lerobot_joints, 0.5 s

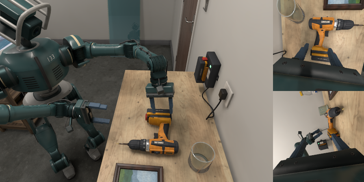R joints 106 10 -123 115 -15 -63 41, 481 121 139, 74 67 -4, -6 1 -100, 86. L joints 94 45 -78 68 85 -86 147, 623 322 138, 31 -9 -94, -79 -58 -20, 64. Torso joints 322. Camera 962 -82 695, -60 47 -65, 64 77 -3
{"right_j1.pos": 106.3, "right_j2.pos": 10.1, "right_j3.pos": -123.4, "right_j4.pos": 115.4, "right_j5.pos": -14.7, "right_j6.pos": -62.5, "right_j7.pos": 40.6, "right_grip.pos": 78, "left_j1.pos": 94.0, "left_j2.pos": 45.0, "left_j3.pos": -77.7, "left_j4.pos": 67.8, "left_j5.pos": 84.8, "left_j6.pos": -86.0, "left_j7.pos": 147.2, "left_grip.pos": 58, "t1.pos": 322.4}

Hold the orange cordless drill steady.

{"right_j1.pos": 106.1, "right_j2.pos": 10.0, "right_j3.pos": -123.5, "right_j4.pos": 115.4, "right_j5.pos": -14.8, "right_j6.pos": -62.6, "right_j7.pos": 40.6, "right_grip.pos": 78, "left_j1.pos": 95.6, "left_j2.pos": 45.0, "left_j3.pos": -77.0, "left_j4.pos": 67.7, "left_j5.pos": 85.3, "left_j6.pos": -88.4, "left_j7.pos": 147.2, "left_grip.pos": 58, "t1.pos": 324.3}
